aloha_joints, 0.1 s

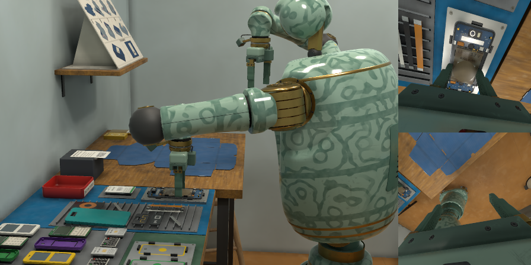R joints 132 61 -88 120 -113 135 -167, 393 -267 293, 0 0 -100, 0 -100 0, 110. L joints 93 40 -96 116 109 -99 134, 442 146 23, 1 0 -100, 44 -90 0, 55. Torso joints 242. Base. Camera -394 1418 548, 51 -83 -23, -85 -52 1
[1.623, 0.691, -1.673, 2.020, 1.895, -1.731, 2.336, 0.50, 2.305, 1.061, -1.537, 2.096, -1.968, 2.355, -2.910, 1.00, 0.242, 0.000, 0.000, 0.000]

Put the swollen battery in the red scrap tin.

[1.617, 0.691, -1.671, 2.011, 1.897, -1.725, 2.324, 0.46, 2.305, 1.060, -1.537, 2.094, -1.968, 2.356, -2.911, 1.00, 0.242, 0.000, 0.000, 0.000]
